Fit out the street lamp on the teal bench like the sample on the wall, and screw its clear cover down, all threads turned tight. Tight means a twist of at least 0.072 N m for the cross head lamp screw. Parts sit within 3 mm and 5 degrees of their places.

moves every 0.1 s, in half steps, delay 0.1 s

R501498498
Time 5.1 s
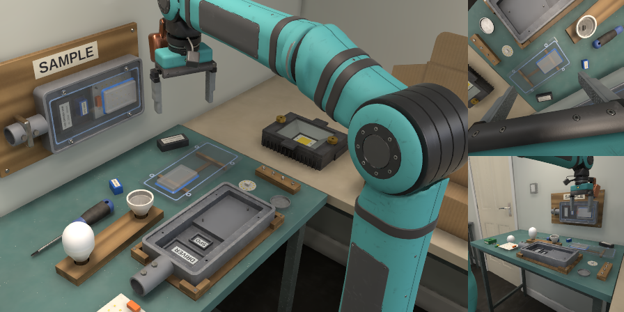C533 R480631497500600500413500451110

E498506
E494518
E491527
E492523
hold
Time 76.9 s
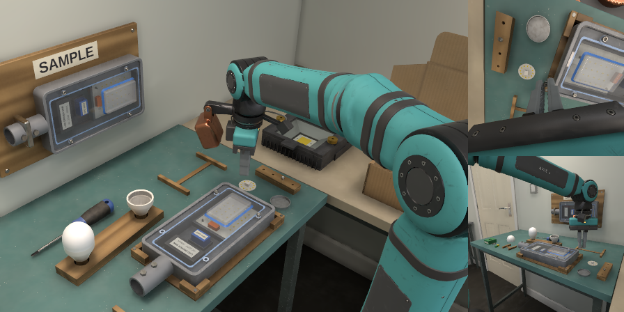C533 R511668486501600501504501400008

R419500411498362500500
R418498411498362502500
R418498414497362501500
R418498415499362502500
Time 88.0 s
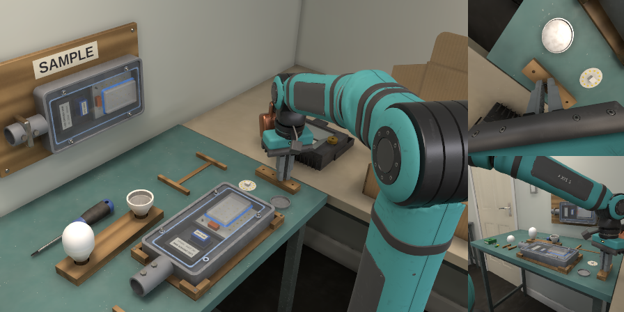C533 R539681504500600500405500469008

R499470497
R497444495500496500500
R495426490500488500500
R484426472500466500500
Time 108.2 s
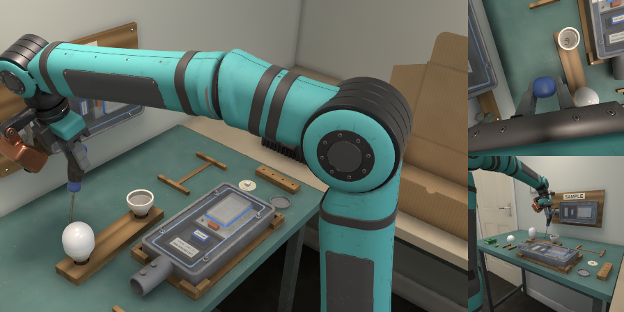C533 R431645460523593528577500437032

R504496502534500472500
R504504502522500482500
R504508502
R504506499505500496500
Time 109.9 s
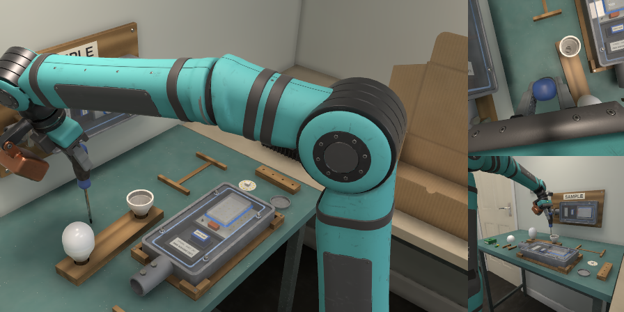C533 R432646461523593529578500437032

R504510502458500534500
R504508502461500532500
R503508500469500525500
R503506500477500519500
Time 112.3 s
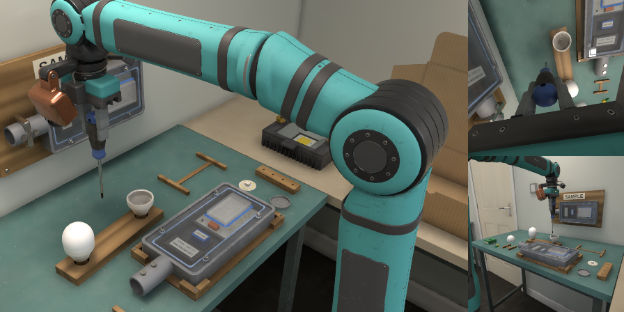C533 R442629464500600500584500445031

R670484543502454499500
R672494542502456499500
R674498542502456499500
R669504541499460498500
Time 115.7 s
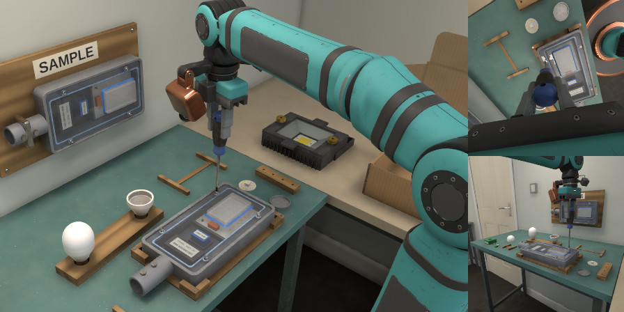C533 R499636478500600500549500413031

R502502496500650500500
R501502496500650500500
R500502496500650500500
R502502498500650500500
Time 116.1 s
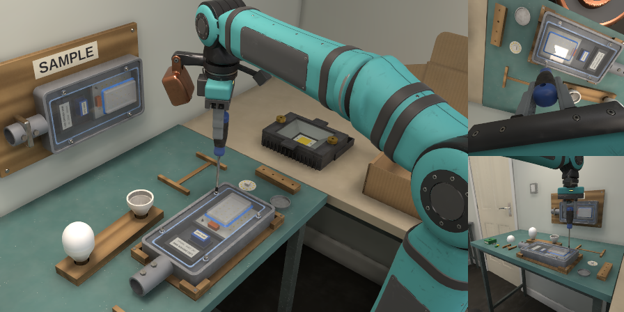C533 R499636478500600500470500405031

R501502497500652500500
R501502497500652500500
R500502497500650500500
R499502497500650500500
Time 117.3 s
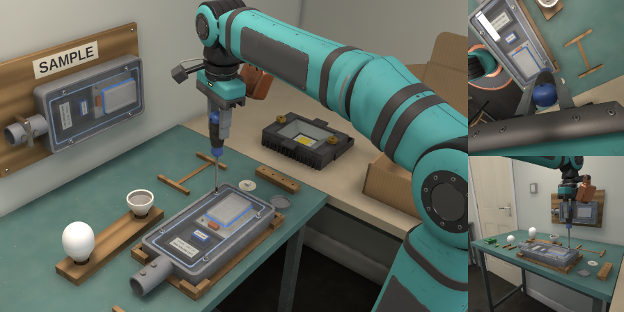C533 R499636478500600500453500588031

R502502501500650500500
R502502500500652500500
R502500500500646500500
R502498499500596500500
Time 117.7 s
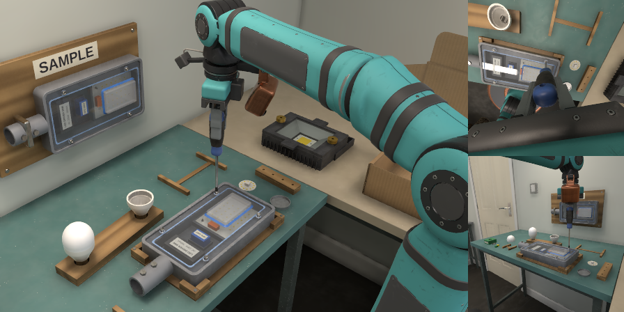C533 R499636478500600500532500595031

R502494499500526500500
R500492497500452500500
R500492497500402500500
R500494497500372500500
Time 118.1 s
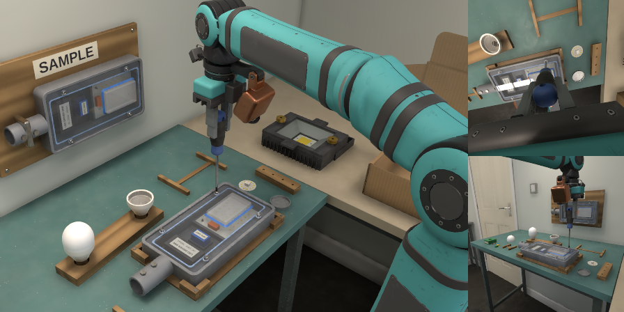C533 R499636479500600500559500581031

R501496497500358500500
R501498497500354500500
R502498498500352500500
R500496496502352500500
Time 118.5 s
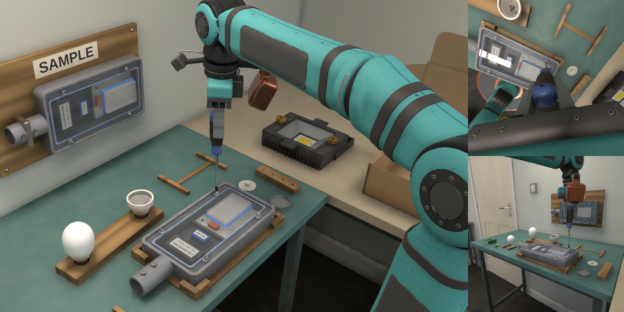C533 R499635478500600500490501600031

R501496496502352501500
R502496496502352501500
R503498497500350500500
R502498499500350500500
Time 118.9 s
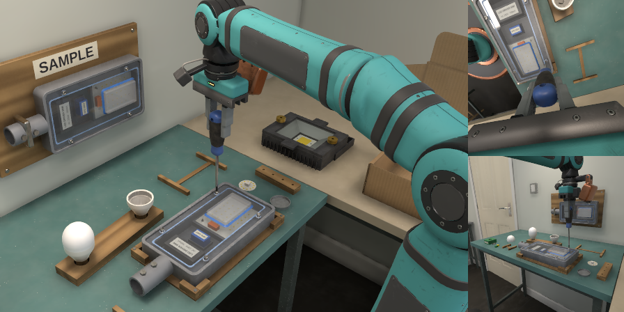C533 R499635478500600500421500562031

R502498499500350500500
R501498498500350500500
R502498498500352500500
R502496498500352500500
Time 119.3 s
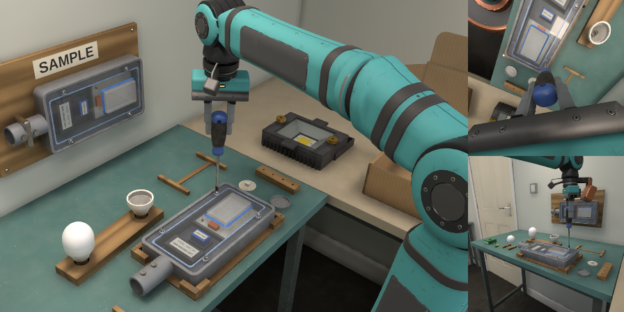C533 R499635478500600500403500475031

R503496499499352502500
R503496499499350502500
R501498499500350500500
R502498499500350500500
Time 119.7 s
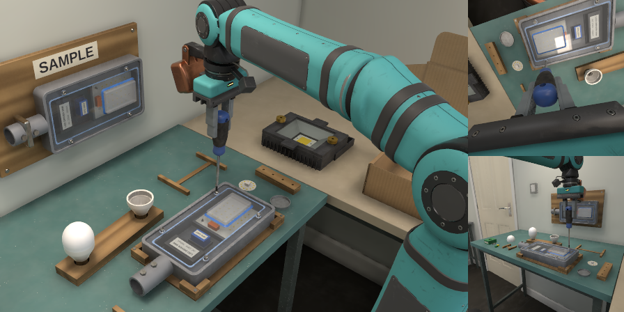C533 R499635478500600500443500418031

R502498499500350500500
R502498500500350500500
R502498500500352500500
R500500500500352500500
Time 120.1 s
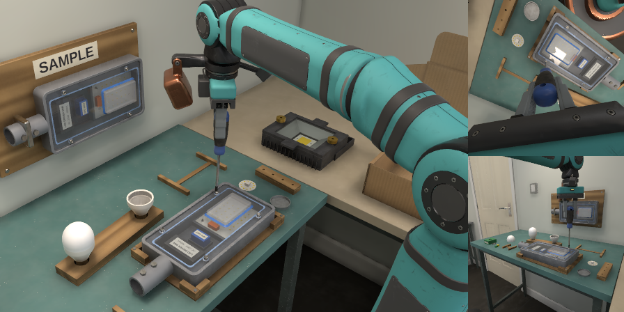C533 R499635478500600500531500405031

R500504500500352500500
R501506498498380499500
R501504499500422500500
hold
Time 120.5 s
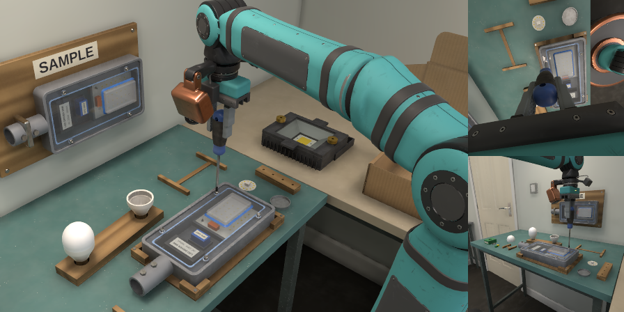C533 R499636478500600500584500446031

hold
hold
hold
R499502498500504500500
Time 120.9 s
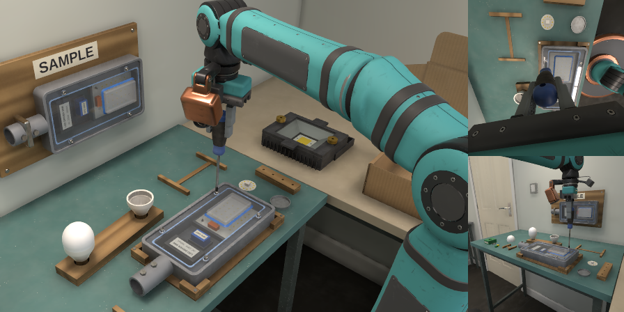C533 R499636478500600500592500460031

R499502498500524500500
R501502497500550500500
R501502497500588500500
R501502497500618500500
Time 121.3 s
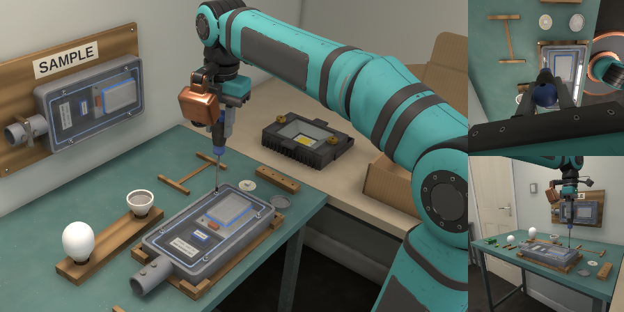C533 R499636478500600500585500448031

R500502497500638500500
R501502499500648500500
R502502497500650500500
R502502496500652500500
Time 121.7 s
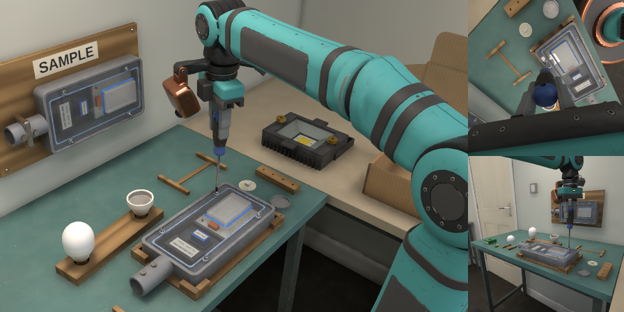C533 R499636478500600500529500404031

R501502496500652500500
R500502496500652500500
R500502498500652500500
R501502497500652500500
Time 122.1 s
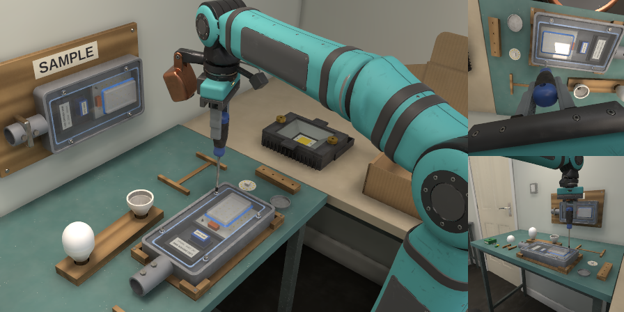C533 R499636478500600500460500408031

R500502497500652500500
R500502497500652500500
R499502497500652500500
R499502497500652500500
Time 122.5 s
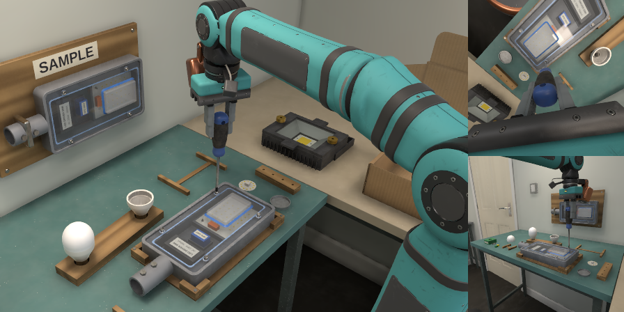C533 R499636478500600500406500466031

R500502498500652500500
R500502498500652500500
R500502500500652500500
R500502500500652500500
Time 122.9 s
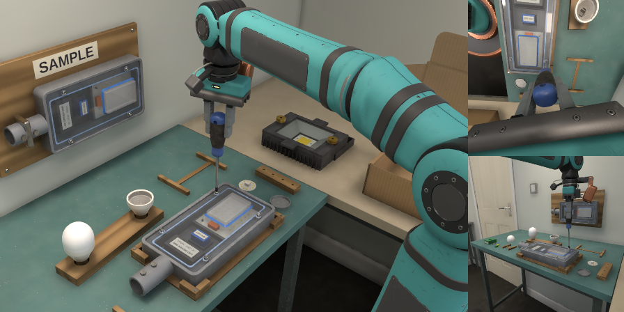C533 R499636478500600500411500546031

R500502500500652500500
R500502500500652500500
R500502500500652500500
R500502500500652500500
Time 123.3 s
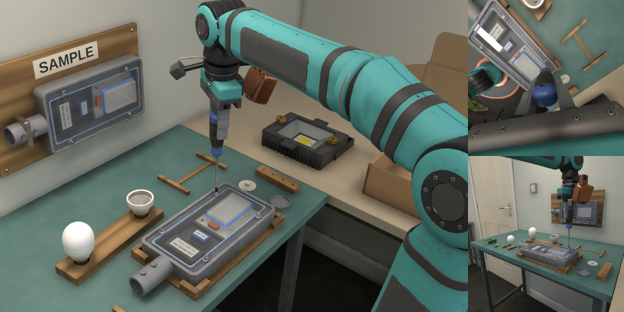C533 R499636478500600500472500596031

R502502500500652500500
R502500500500648500500
R502498499500596500500
R502494499500528500500
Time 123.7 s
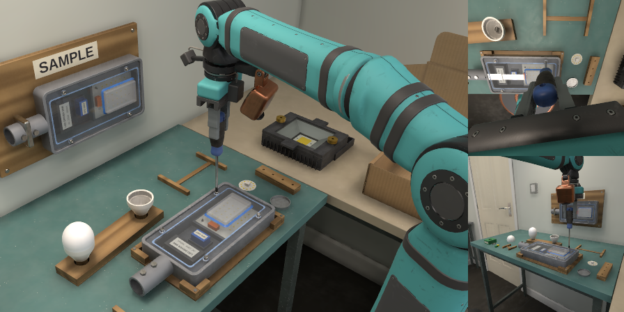C533 R499636478500600500550500586031

R500492497500454500500
R500492497500402500500
R500494497500372500500
R501496497500358500500
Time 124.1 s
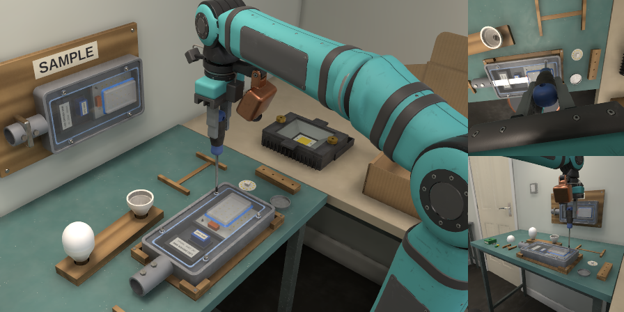C533 R499635478500600500547500588031

R501498497500352500500
R502498498500350500500
R500498496500350500500
R501498496502352501500
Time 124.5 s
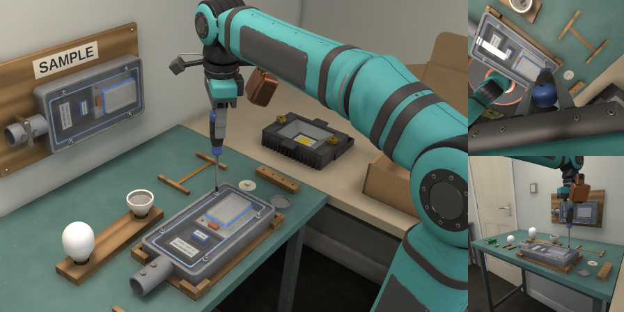C533 R499635478500600499461501592031

R502496496502352501500
R503496497502352501500
R502496499500350500500
R502498499500350500500
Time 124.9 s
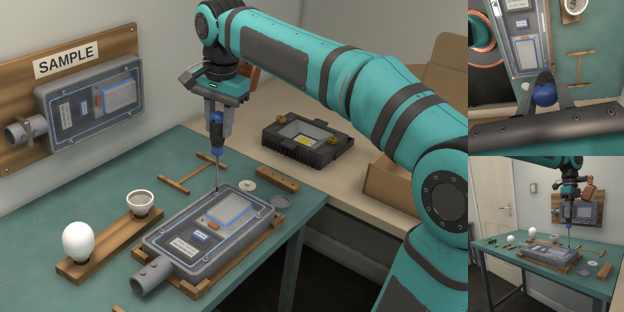C533 R499635478500600500411500545031

R501498498500350500500
R502498498500350500500
R502498498500352500500
R503498499500352500500
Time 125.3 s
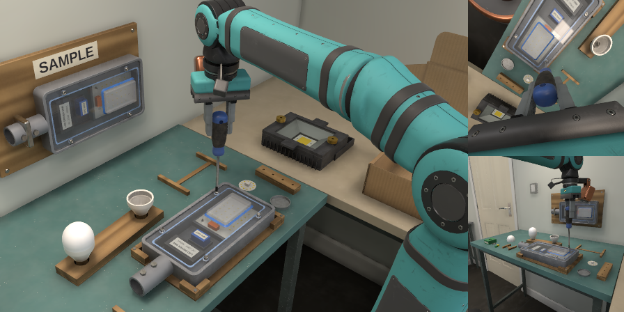C533 R499635478500600500410501456031

R503498499499352502500
R501496499499350501500
R502496499500350500500
R502496499500350500500
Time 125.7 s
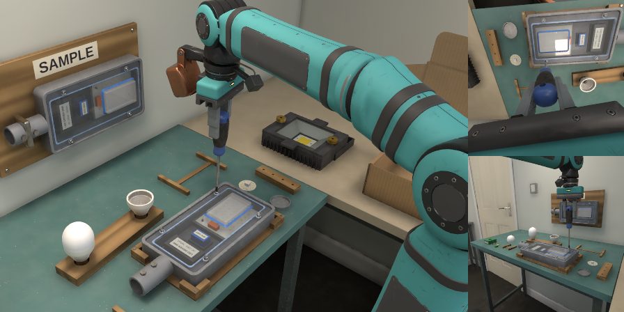C533 R499635478500600500470500405031

R502498500500350500500
R502498500500350500500
R500502500500352500500
R500504500500352500500
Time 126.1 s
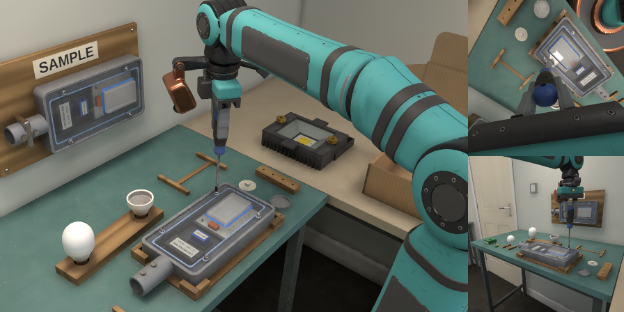C533 R499635478500600500540500408031

R501506498500394500500
R501504499500460500500
R501502497500534500500
R501502497500592500500
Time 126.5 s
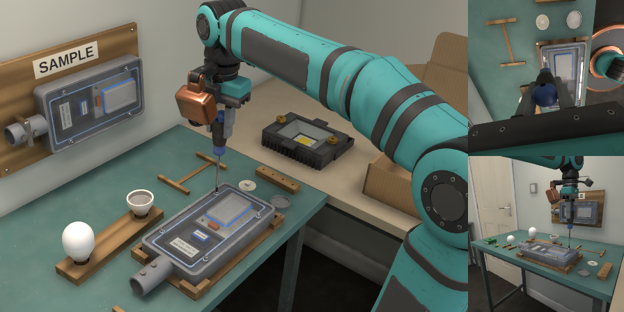C533 R499636478500600500586500449031

R501502497500626500500
R500502497500644500500
R501502498500650500500
R501502498500650500500
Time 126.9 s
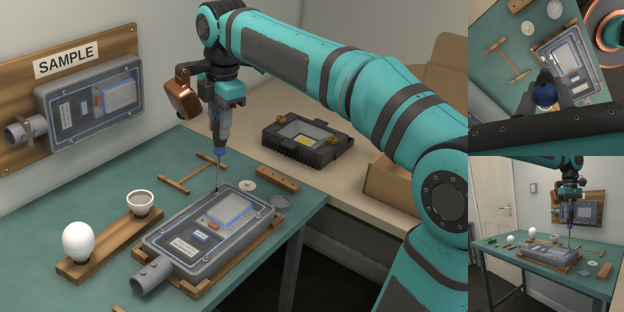C533 R499636478500600500546500411031

R501502496500650500500
R500502496500652500500
R501502496500652500500
R501502497500652500500
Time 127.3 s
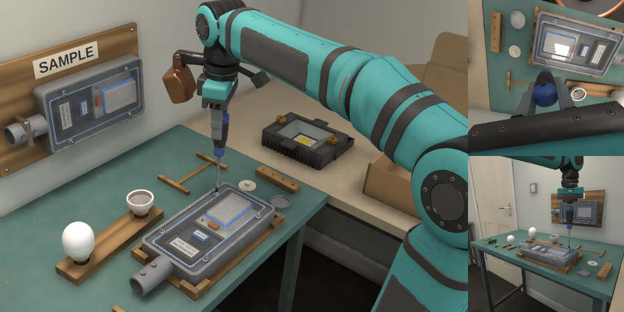C533 R499636478500600500468500405031

R501502497500652500500
R500502497500652500500
R500502497500652500500
R499502497500652500500
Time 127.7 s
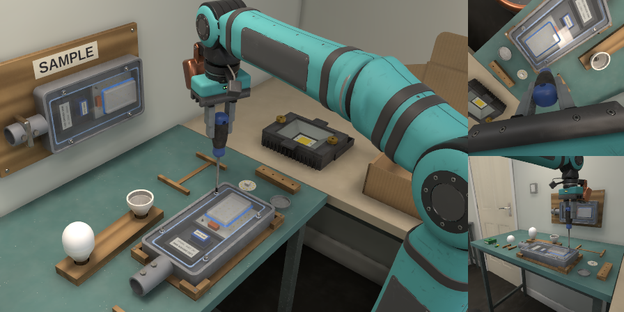C533 R499636478500600500409500459031

R498502498498652500500
R500502498498652500500
R500502500500652500500
R500502500500652500500
